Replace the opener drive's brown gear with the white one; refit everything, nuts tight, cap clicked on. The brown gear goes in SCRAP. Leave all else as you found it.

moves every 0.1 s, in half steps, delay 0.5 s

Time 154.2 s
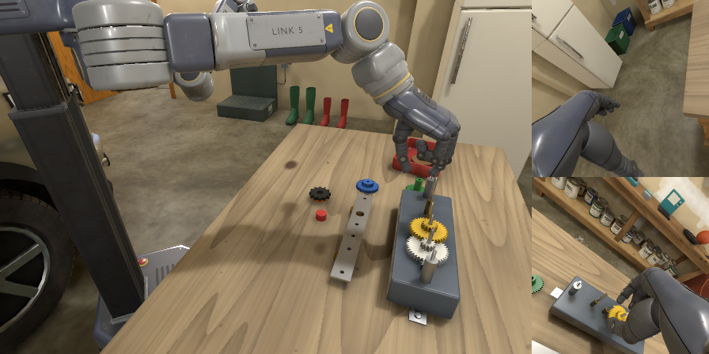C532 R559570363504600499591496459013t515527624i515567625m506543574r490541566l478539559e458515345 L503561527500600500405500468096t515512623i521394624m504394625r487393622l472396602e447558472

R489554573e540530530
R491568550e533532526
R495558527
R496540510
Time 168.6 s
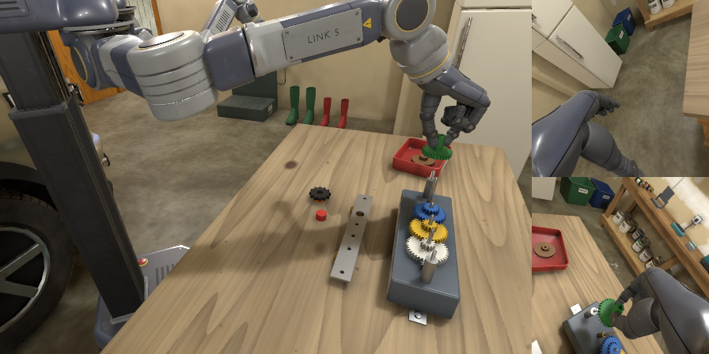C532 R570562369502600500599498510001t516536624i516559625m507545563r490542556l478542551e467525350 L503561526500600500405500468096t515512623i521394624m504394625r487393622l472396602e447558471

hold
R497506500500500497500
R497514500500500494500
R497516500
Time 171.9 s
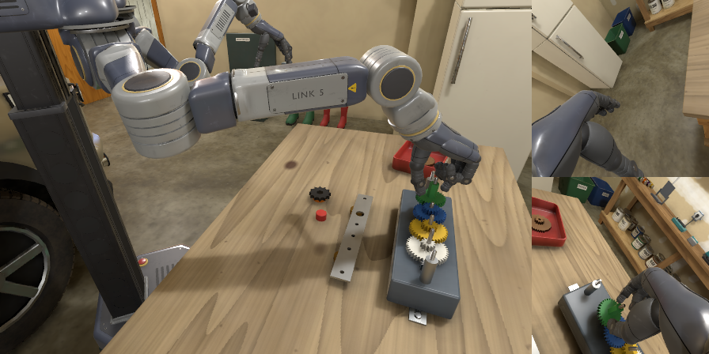C532 R568580362504600500599496510015t515525625i515568625m506543572r490541564l478540558e462535346 L503561526500600500405500468096t515512623i521394624m504394625r487393622l472396602e446558471

R499498502
hold
hold
Rt500496501i500506502m500500505
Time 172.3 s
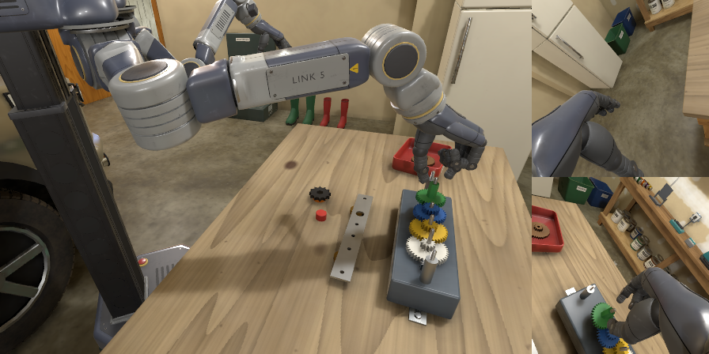C532 R568573362505600500599495510016t515525625i515568625m506544574r490540566l479540559e463532346 L503561526500600500405500468096t515512623i521394624m504394625r487393622l472396602e446558471

Rt500485502i502518503m499505523
Rt500472501i505528501m498528544
Rt500468498i505530497m498548545
Rt500476496i507520496m499550528
Rm503539508
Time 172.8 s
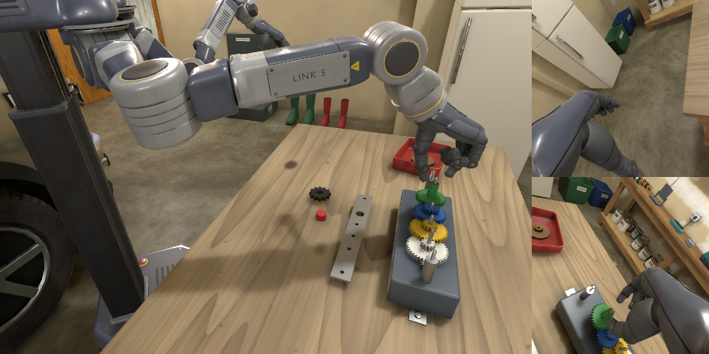C532 R568573362504600500599496510016t515525625i515568625m506544574r490540566l479539560e463532346 L503561526500600500405500468096t515512623i521394624m504394625r487393622l472396602e446558471

Rm502521499
Rm502510499
Ri500501500
hold
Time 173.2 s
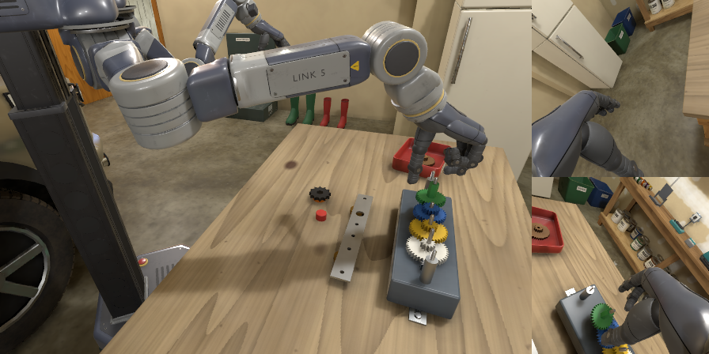C532 R568573362504600500599496510066t515500626i519596627m503567618r490540566l479539560e463532346 L503561526500600500405500468096t515512623i521394624m504394625r487393622l472396602e446558471

hold
R496480502
R493464502t500510502i500492502m500496500
R480456501501506498500t500517502i500484502m500488500e489476491
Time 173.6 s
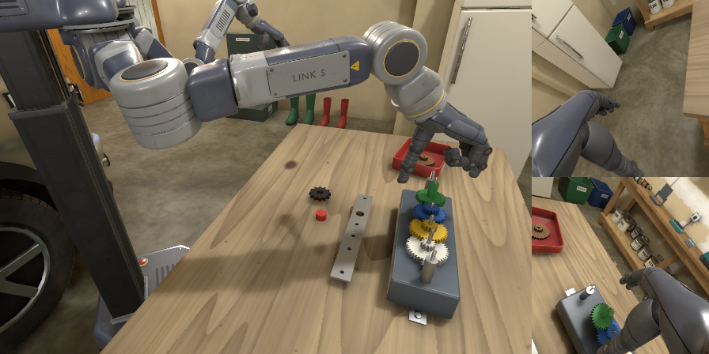C532 R568573362504600500599496510096t515488623i524605624m506606625r490540566l479539560e463532346 L503561526500600500405500468096t515512623i521394624m504394625r487393622l472396602e446558471

R463462500500514500500t500516501i500485501e470472482
R443492498500524500500t500511500i500490500m500489500e454482473
R429522502500534500500t500510500i500491500m500488500e446494471
R422540501502538501500t500513500i500490500m500488500e441498473
R422542501502538501500t500508500i500490500m500488500e449494479
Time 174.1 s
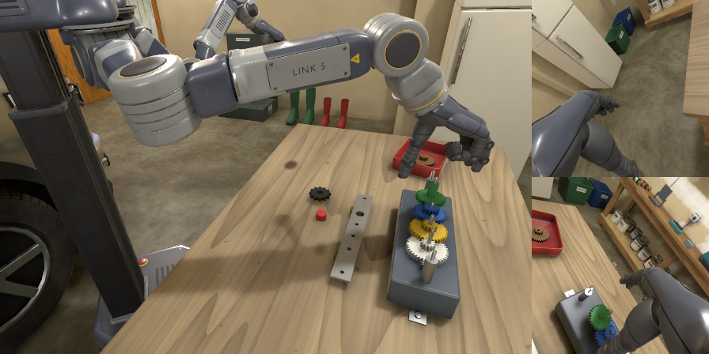C532 R567569362504600500599496510096t515489623i524605625m506606626r490540566l479539560e463530346 L503561526500600500405500468096t515512623i521394624m504394625r487393622l472396602e446558471

R429540502502538501500i500491500m500489500
R439542503502538501500t500502500i500495500m500495500
R451554502502526501500t500502500m500496500
R460566503500514500500t500499500m500499500
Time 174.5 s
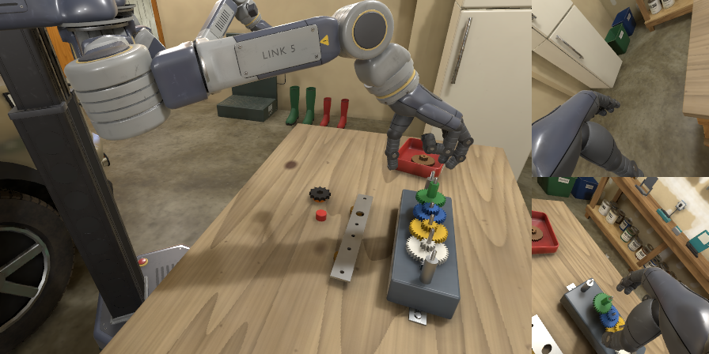C532 R557567362505600499600495493068t515507625i524588626m506591626r490540566l479539560e453526341 L503561526500600500405500468096t515512623i521394624m504394625r487393622l472396602e446558471

R475560502t500503499i500497499m500496499r500500499e487528497
R489544501t500502500i500500499m500499500r499500500
R496522502r499500500
R497506503i500501500r500500501
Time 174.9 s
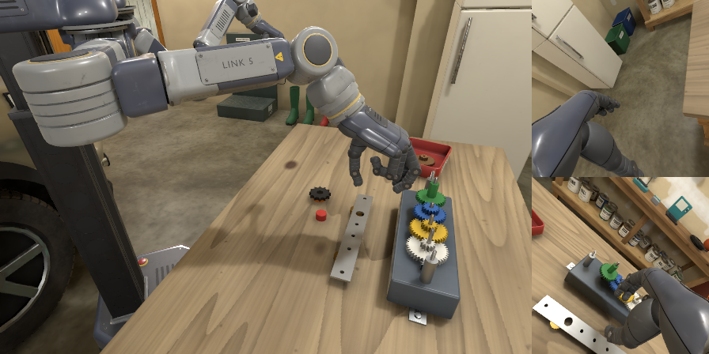C532 R542577361504600499594496465047t515515625i524576626m506577626r490540566l479539560e443526337 L503561526500600500405500468096t515512623i521394624m504394625r487393622l472396602e447558471

Rr501500500
hold
R497500500
R497512500
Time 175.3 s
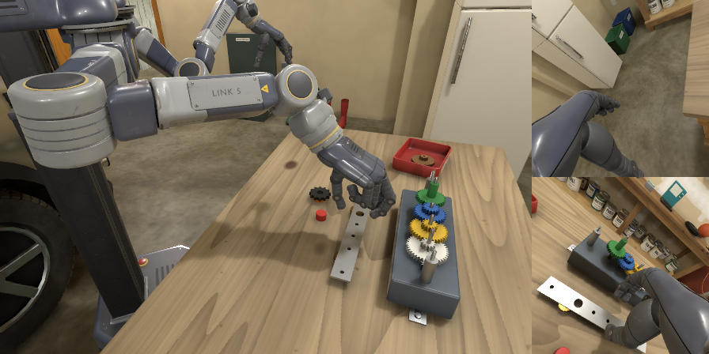C532 R536590361504600499591496459042t515518624i524574625m506575625r490540566l479539560e440532336 L503561526500600500405500468096t515512623i521394624m504394625r487393622l472396602e446558471

R497528500
R497542503499502502500
R497546503e507522504
R497536503e507516504
R497520500
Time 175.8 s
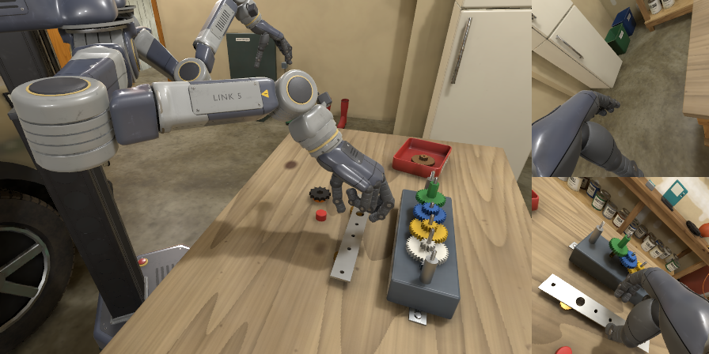C532 R536591362504600499591496459042t515518625i524575625m506575626r491540566l479539560e440533336 L503561526500600500405500468096t515512623i521394624m504394625r487393622l472396602e446558471

R497508500
hold
hold
Rt500505500i500497500m500495500
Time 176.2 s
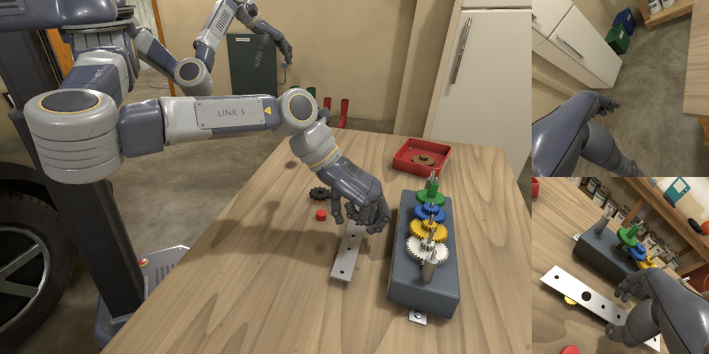C532 R536599362503600498591496459042t515518625i524575625m506575626r491540566l479539560e441537337 L503561526500600500405500468096t515512623i521394624m504394625r487393622l472396602e446558471

Ri500496500
Rt500505500i500496500m500494500
Rt500505500i500496500m500494500
Rt500505500i500496501m500494500
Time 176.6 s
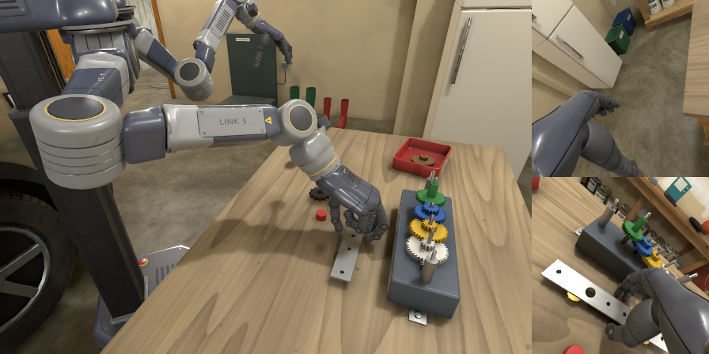C532 R536602362503600498591496459042t515518625i524575625m506575626r491540566l479539560e441539337 L503561526500600500405500468096t515512623i521394624m504394625r487393622l472396602e447558471

Rt500502500i500496501m500499500
Rt500500499i500495500m500500499
Rt500505499i500497499m500496499
Rt501512497i499495498m500493498r499500498l500500498
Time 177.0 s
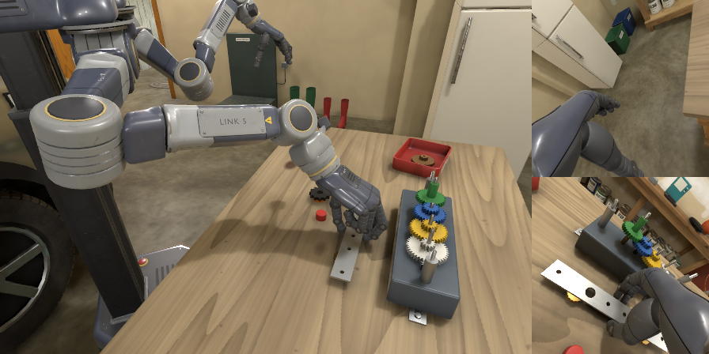C532 R536602362503600498591496459033t515523625i524571625m506570626r491540566l479539560e441539337 L503561526500600500405500468096t515512623i521394624m504394625r487393622l472396602e447558471

Rt501520495i499493498m500491497r500500497l501500497
Rt502521495i499492498m499491497
Rr500500497l501501497
Rt501519495m499490497r500500497
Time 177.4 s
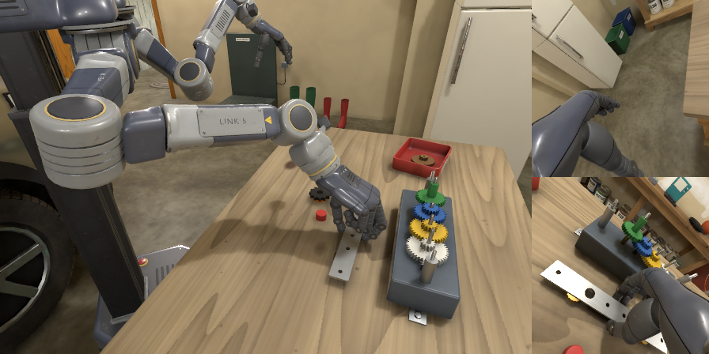C532 R536602362503600498591496459030t515523625i524567626m506568626r491540566l479539560e441539337 L503561526500600500405500468096t515512623i521394624m504394625r487393622l472396602e447558471

Rm500490496l500500498
Rr500500497l500500498
hold
Rr500500497l500501498
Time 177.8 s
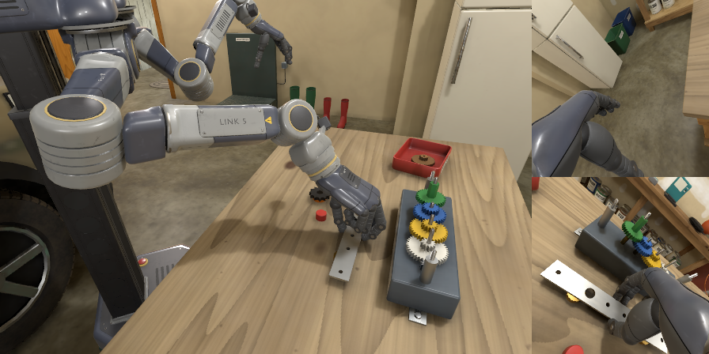C532 R536602362503600498591496459027t515525624i524567625m506567626r491540563l479539557e441539337 L503561526500600500405500468096t515512623i521394624m504394625r487393622l472396602e447558471

R497488500
R499478502
R500462500r499501499l500501498
R503446500
R514430493e513458501
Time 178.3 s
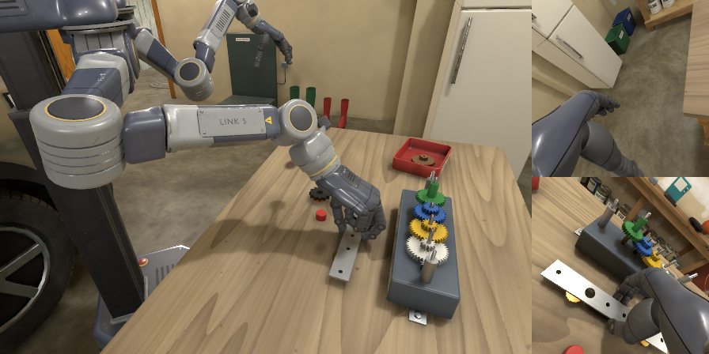C532 R536602362503600498591496459027t515525624i524567625m506567626r491540559l479540554e441539337 L503561526500600500405500468096t515512623i521394624m504394625r487393622l472396602e447558471

R528422490r500501499e523454504
R543426481e532462509 Le500500500
R552432477e539470513 Le500502500
R561436473r500502499e544476517
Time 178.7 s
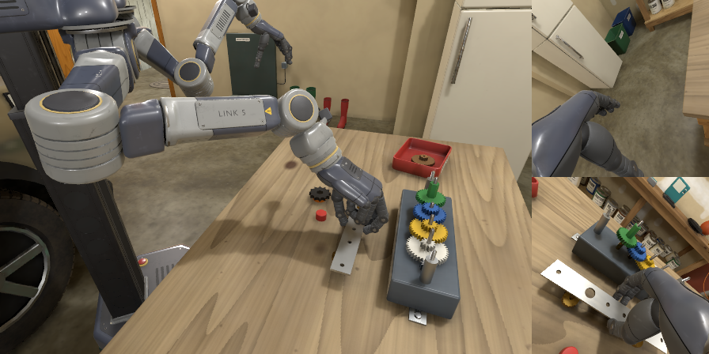C532 R536597361503600498591496459027t515525624i524567625m507567626r490540557l478541552e441537337 L503561526500600500405500468096t515512623i521394624m504394625r487393622l472396602e447558471

R561438473501498498500e548476521
R561444473
R559452475
R543490481
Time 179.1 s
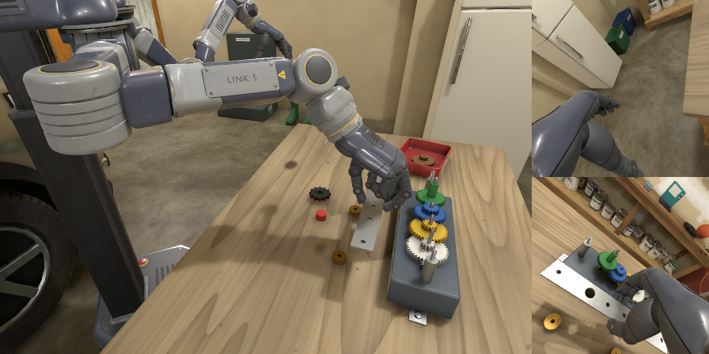C532 R544581358503600498591496459027t515525624i524567625m507567626r490541557l478541551e444528337 L503561527500600500405500468096t515512623i521394624m504394625r487393622l472396602e446558471

R520526489
R505536494
R500526500
R496512502
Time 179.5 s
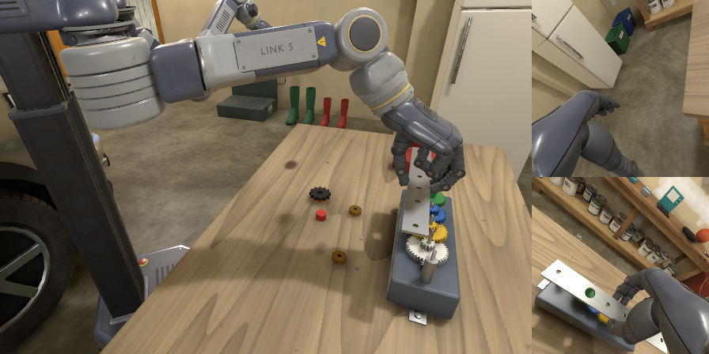C532 R558569352503600499591497460027t515525624i524567625m507567626r490543556l478541551e454523341 L503561526500600500405500468096t515512623i521394624m504394625r487393622l472396602e447558472

hold
hold
hold
R497502503499498502500
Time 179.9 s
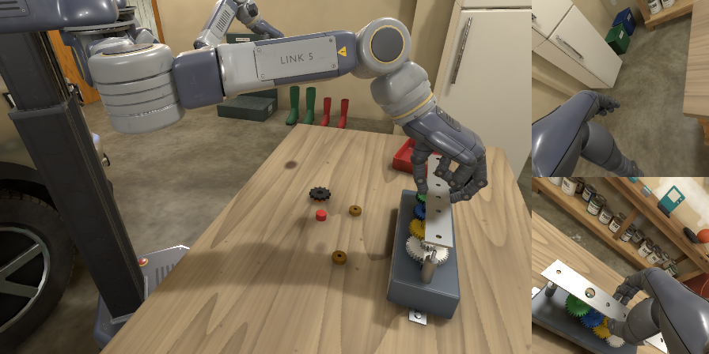C532 R563574350503600499591497460027t515525624i524567625m507567626r490543556l478541551e459526344 L503561526500600500405500468096t515512623i521394624m504394625r487393622l472396602e447558472

R497508503
R497510503
R497508500
hold
hold
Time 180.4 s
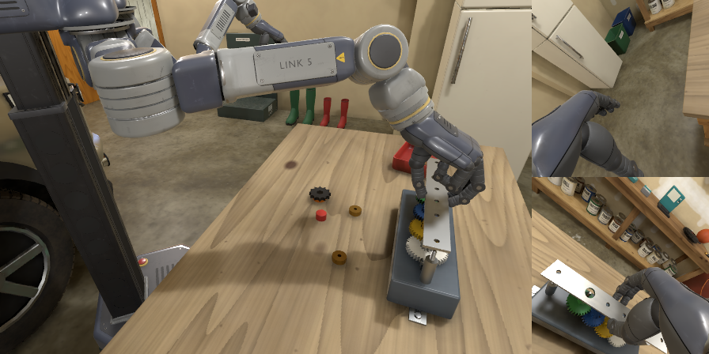C532 R563575350503600499591496459027t515525624i524567625m507567626r490543556l478541551e459527344 L503561527500600500405500468096t515512623i521394624m504394625r487393622l472396602e447558472

hold
hold
R497500503e502498501
R497504503498498499500e502496501
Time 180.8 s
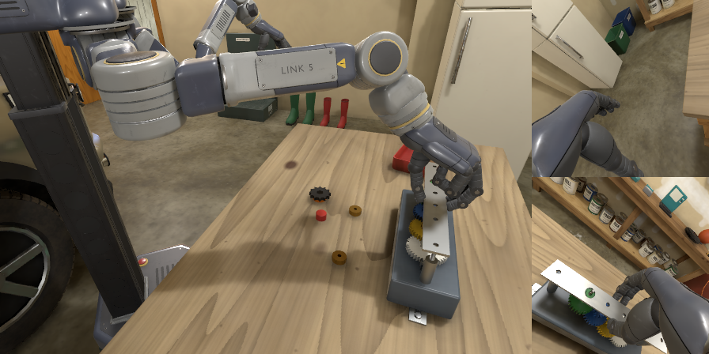C532 R563577350503600498592497460027t515525624i524567625m507567626r490543556l478541551e459528344 L503561526500600500405500468096t515512623i521394624m504394625r487393622l472396602e447558472

R497506500
R497506500
hold
hold
hold
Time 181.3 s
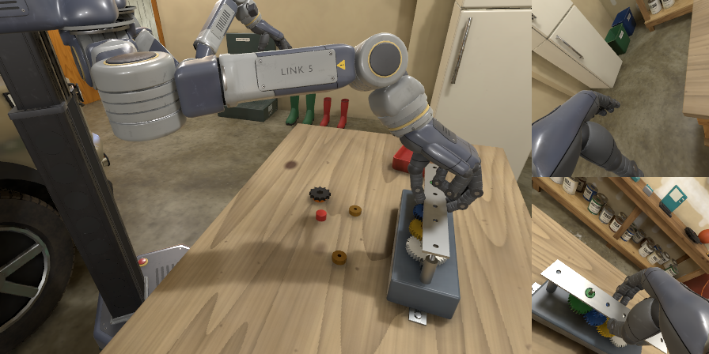C532 R563577350503600498592497460027t515525624i524567625m507567626r490543556l478541551e459528344 L503561526500600500405500468096t515512623i521394624m504394625r487393622l472396602e447558472

R496504502
R497510500
R497514500
R499514502
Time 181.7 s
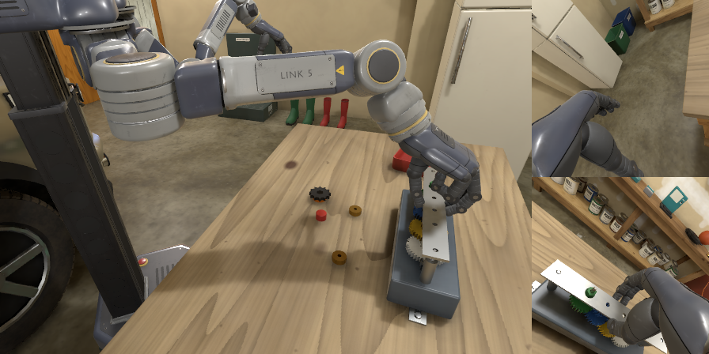C532 R563579350503600498592496461027t515525624i524567625m507567626r490543556l478541551e459528344 L503561526500600500405500468096t515512623i521394624m504394625r487393622l472396602e447558472

hold
hold
hold
Rt501514497i499494498m499492497
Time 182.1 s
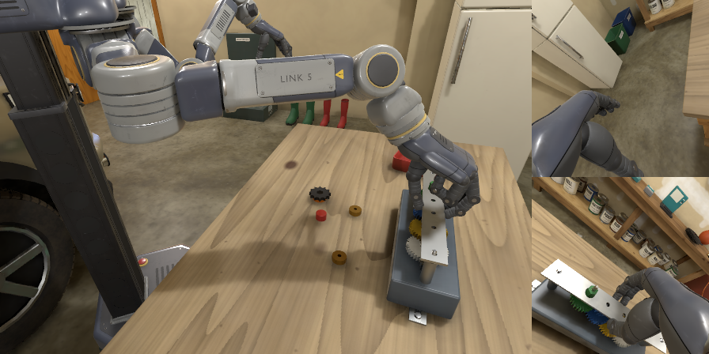C532 R563581350503600498592496461027t515525624i524567625m507567626r490543556l478541551e459529344 L503561526500600500405500468096t515512623i521394624m504394625r487393622l472396602e447558472

Rt500505499i500498499m500497499
R496498502t500499500i500501500m500501500
Rt500498500i500502500m500502500
Rt500497500i500503500m500503500
Rt500496500i500504500m500504500
Rt500491500i500509500m500510500r500498504l500500503
Rt500493500m500508500r500499504l500499503
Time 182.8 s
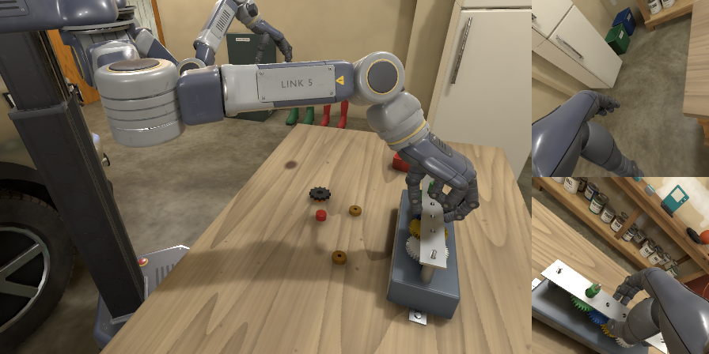C532 R563583350503600498592496461028t515524625i524568625m506567626r490543556l478541551e459530344 L503561526500600500405500468096t515512623i521394624m504394625r487393622l472396602e447558472

Rt500496500r500498507l501498506
Rl500499504
Rr500500504l500500503
R499496502r500500502l500500502
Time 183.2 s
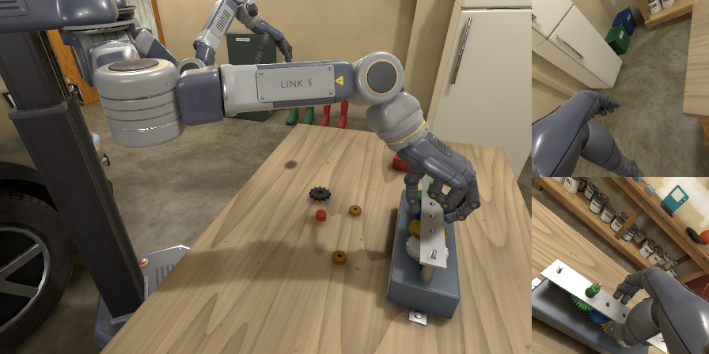C532 R563583350503600498592496461036t515521625i524572625m506571626r490543556l478541551e459530344 L503561526500600500405500468096t515512623i521394624m504394625r487393622l472396602e447558472

R499492502r500500502
R497480500
R496466502r500500502l500500501
R496460502
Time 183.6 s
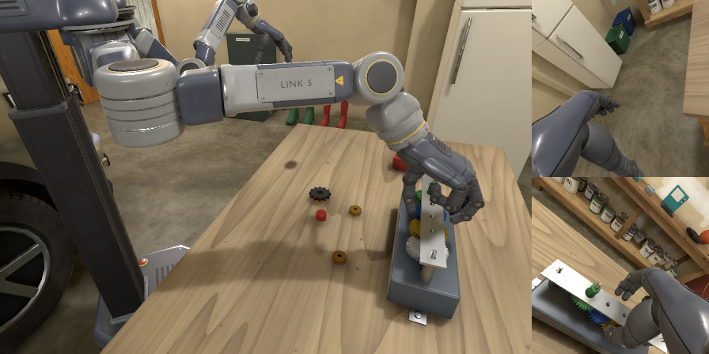C532 R563583350503600498592496461048t515515625i524578625m506578626r490541563l478540557e459530344 L503561526500600500405500468096t515512623i521394624m504394625r487393622l472396602e447558472

R497462503
R499476502l501500501
hold
hold
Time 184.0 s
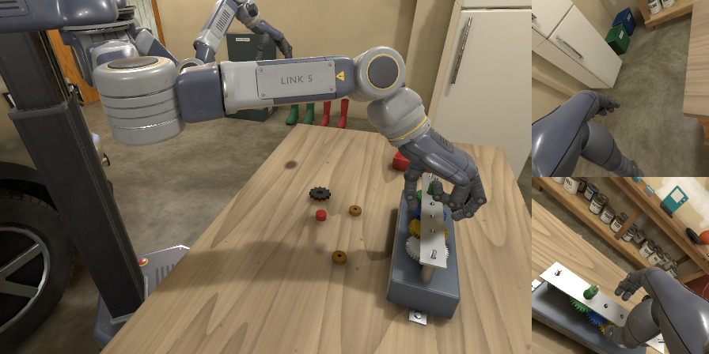C532 R563580350503600498592496461048t515515625i524579625m506578626r490541565l478540558e459530344 L503561526500600500405500468096t515512623i521394624m504394625r487393622l472396602e447558472

hold
Rt500497500i499504501m500495498
Rt500489501i497513502m499479487
Rt500479500i494521500m499471471
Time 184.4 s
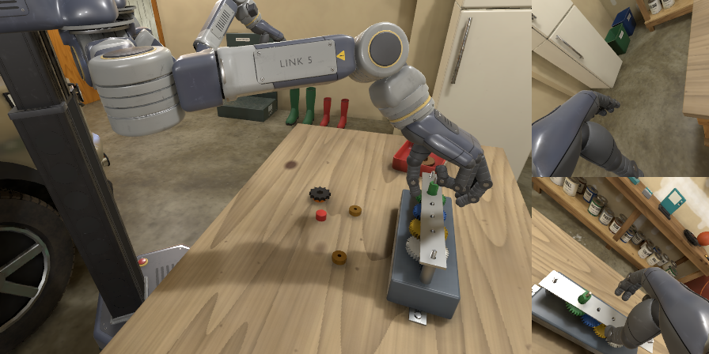C532 R563574350503600498592496461048t515515625i524579625m506578626r490541566l479540559e459527344 L503561527500600500405500468096t515512623i521394624m504394625r487393622l472396602e447558472

Rt500477498i494522497m500473458
Rt500483497i494514496m501485466
Rt500491498
Ri498502499m500498493
Rm500500495
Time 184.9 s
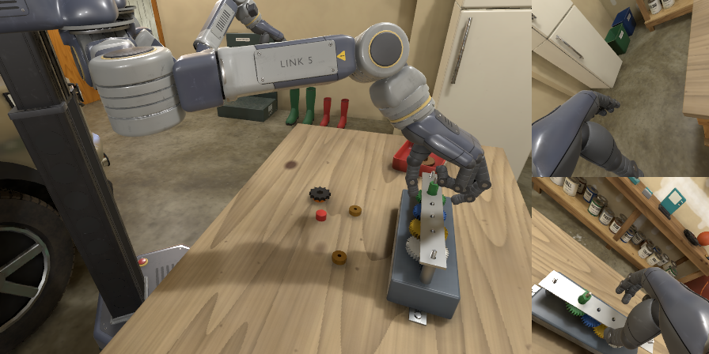C532 R563574350503600498592496461052t515509625i522588627m506565618r490541566l479540560e459527344 L503561526500600500405500468096t515512623i521394624m504394625r487393622l472396602e447558472

hold
hold
hold
R496480502e502488501
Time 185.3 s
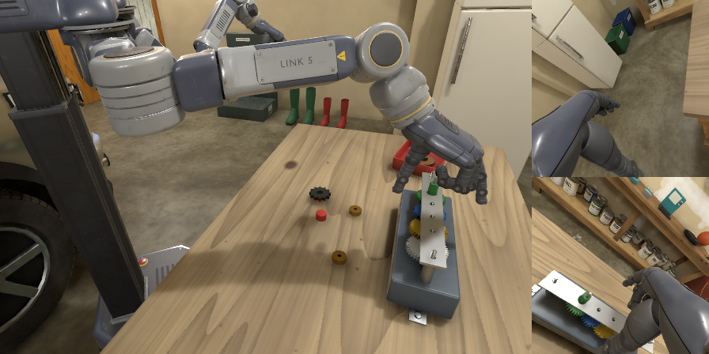C532 R563574350503600498592496461071t515488623i516605623m506544579r490541566l479540560e459527344 L503561526500600500405500468096t515512623i521394624m504394625r487393622l472396602e447558472

R492464501t500504501i500490502e497476500
R466458497t500512501i500481502
R436468495502502501500t500513501
R414494489t500513500i500487500
R401528488502502501500t500512500i500488500e415512466
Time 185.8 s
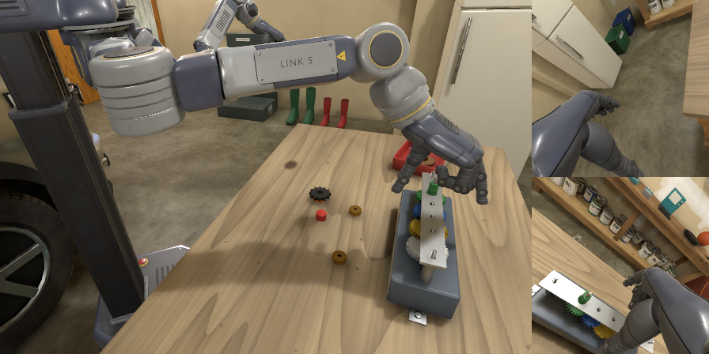C532 R563574350503600498592496461072t515488623i515606623m506544575r490541566l479540560e459527344 L503561526500600500405500468096t515512623i521394624m504394625r487393622l472396602e447558472

R400550490503502503500t500513500i500488500e411522471
R409560492t500513500i500488500e422526480
R429576494t500511500i500495500e438538489 Le500502500
R450584496t500510500i500495500e457546494
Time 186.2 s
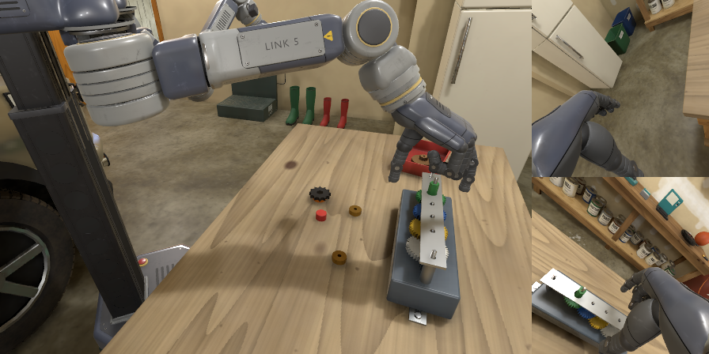C532 R556567349503600498592496461054t515498624i515589625m506544575r490541566l479540560e453522341 L503561527500600500405500468096t515512623i521394624m504394625r487393622l472396602e447558472

R473570500t500501500i500497500m500500499r500500499e480536499
R489548501t501505499i501490498m500500497r500500498l500500498
R494522500t500499500i499500500m501500500r500499500l500499500
R497504500t500507499i500495499m501500500r500500499
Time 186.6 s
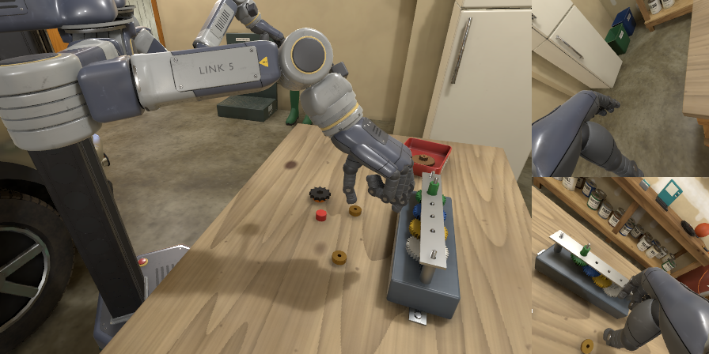C532 R536577347502600499591498459032t515513624i515575625m506544575r490541566l479540560e434526335 L503561526500600500405500468096t515512623i521394624m504394625r487393622l472396602e446558472

Rt500501501i499504501m500500502r500500501
Rt500505500i500496500m499500500r499500500
R497500503t500499501i500503501m499500501r500500501
R492512503t500499500i500502500
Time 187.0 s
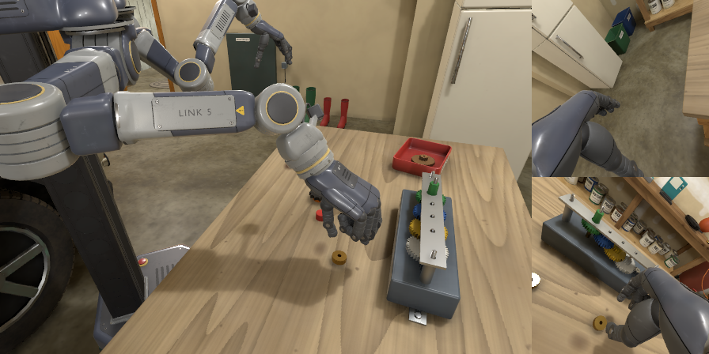C532 R529592346502600500591498459022t515520624i516570625m506544573r490541566l479540559e428534334 L503561526500600500405500468096t515512623i521394624m504394625r487393622l472396602e447558472

R486526507
R483538507
R483544507
R489536504
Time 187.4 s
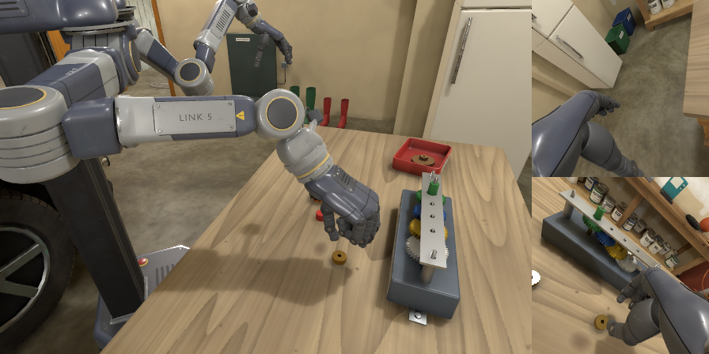C532 R529593346502600500591498459018t515524624i515569625m506543574r490540566l479539559e428535334 L503561527500600500405500468096t515512623i521394624m504394625r487393622l472396602e447558472

R495520503
R497508503
hold
hold
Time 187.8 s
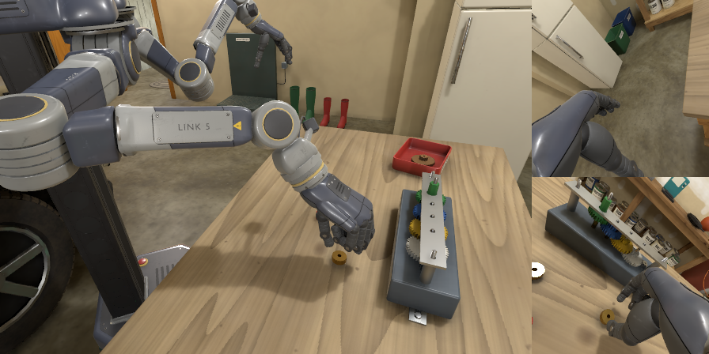C532 R527598347502600499591498459019t515523624i515570625m506543574r490540566l479539560e426538334 L503561526500600500405500468096t515512623i521394624m504394625r487393622l472396602e447558472

Rt500505500i500497500
Ri500496500
Rt500505500
Rt500505500i500496500
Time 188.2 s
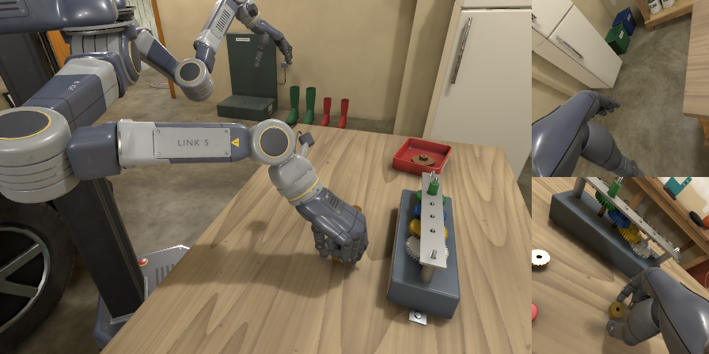C532 R526604347502600500591498459020t515523624i515571625m506543574r490540566l479539560e425542335 L503561526500600500405500468096t515512623i521394624m504394625r487393622l472396602e447558472

Rt500504500i500496500
Rt500504500i500496500
Rt500501500i500499500
Rt500506498i500494498m500500499r500500499l500501499
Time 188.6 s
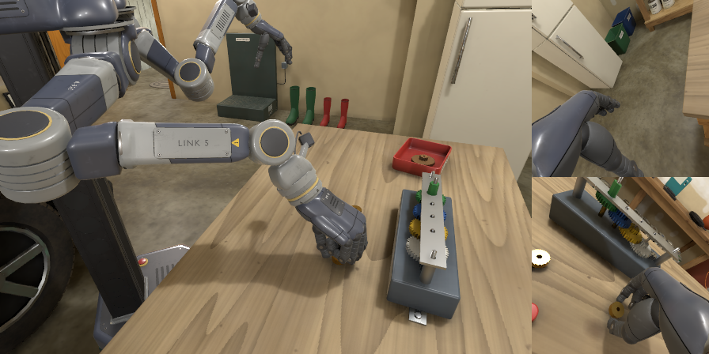C532 R526604347502600499591498459014t515527624i516568625m506543574r490540566l479539560e425542335 L503561526500600500405500468096t515512623i521394624m504394625r487393622l472396602e447558472

Rt501512496i502488496m500500497r500500497l501500498
Rt501515495i502485495l501500497
Rm500500497r500500497l501500497
Rm500500497r500500497
Rm500500497r500500497l500500497
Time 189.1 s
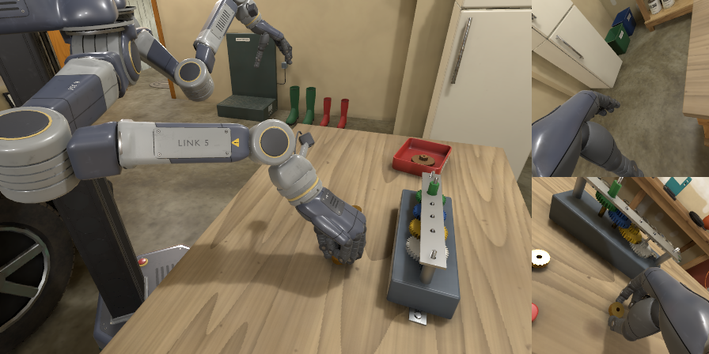C532 R526604347502600499591498459010t515530625i516566626m506543574r490540566l479539560e425542335 L503561526500600500405500468096t515512623i521394624m504394625r487393622l472396602e447558472

Ri502486496m500500497r500500497
hold
R497496500m500500497r500500497l500501498
R497486500e501486498
